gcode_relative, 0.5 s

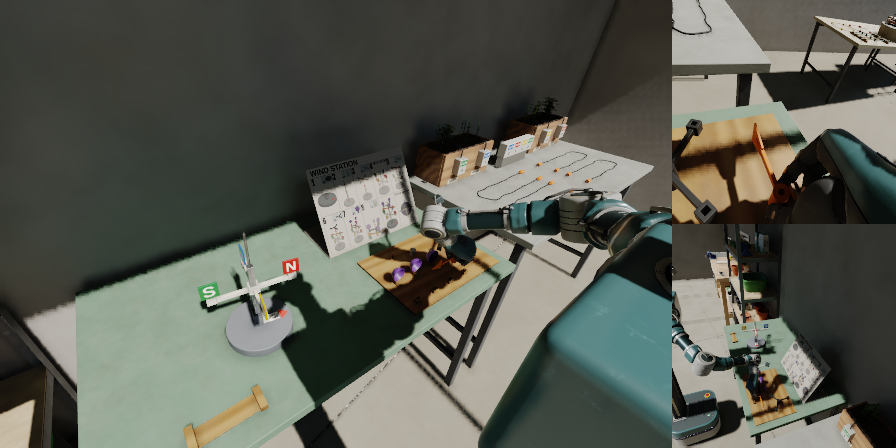R 489 -486 48, 27 -26 -93, -69 -72 0, 4, tips 15 33 124, 15 62 125, 7 44 67, -10 40 60, -21 40 54. Base. Camera 88 270 683, 67 -49 -56, -58 -81 2

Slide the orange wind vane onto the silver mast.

G91 G1 X0.0 Y-0.7 Z21.4 A0.0 B0.0 C0.0 S0.0
M100 (ring) -0.9 1.6 -1.2
M100 (little) -0.3 0.8 -1.0
